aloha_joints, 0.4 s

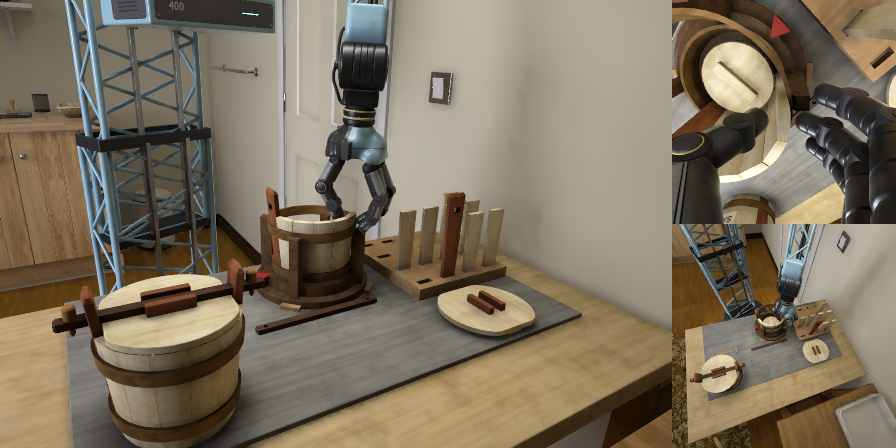R joints -18 63 -18 113 65 17 -73, 600 24 177, -4 -1 -100, 95 32 -4, 26, tips 0 -28 175, 30 37 178, 0 22 177, -30 36 178. Torso joints 865. Base. Camera 1130 -682 471, -59 73 -34, 77 63 3
[-0.319, 1.106, -0.309, 1.964, 1.134, 0.303, -1.270, 0.17, 0.000, -0.028, 0.175, 0.030, 0.037, 0.178, 0.000, 0.022, 0.177, -0.030, 0.036, 0.178, 0.865, 0.000, 0.000, 0.000]

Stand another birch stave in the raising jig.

[-0.326, 1.094, -0.317, 1.972, 1.126, 0.310, -1.262, 0.20, 0.000, -0.027, 0.176, 0.030, 0.037, 0.179, 0.000, 0.027, 0.178, -0.030, 0.037, 0.178, 0.865, 0.000, 0.000, 0.000]
